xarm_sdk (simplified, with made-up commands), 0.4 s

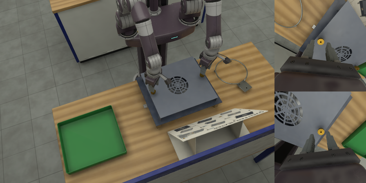R 438 -130 196, -1 0 -100, 75 -67 0, 40. L 405 170 194, 0 0 -100, 59 -81 0, 40. Base. Camera 1086 -286 1277, -51 5 -86, 22 97 -7
right.set_servo_cartesian([438.3, -130.1, 196.2, -179.8, 0.5, 48.3])
right.set_gripper_position(361)
left.set_servo_cartesian([405.1, 170.5, 194.4, -179.8, 0.1, 36.1])
left.set_gripper_position(361)
base.move(0.0, 0.0, 0.0)

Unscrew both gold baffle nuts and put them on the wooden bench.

right.set_servo_cartesian([438.3, -130.4, 182.0, -179.8, 0.5, 48.3])
left.set_servo_cartesian([405.1, 170.5, 180.7, -179.9, 0.1, 36.1])
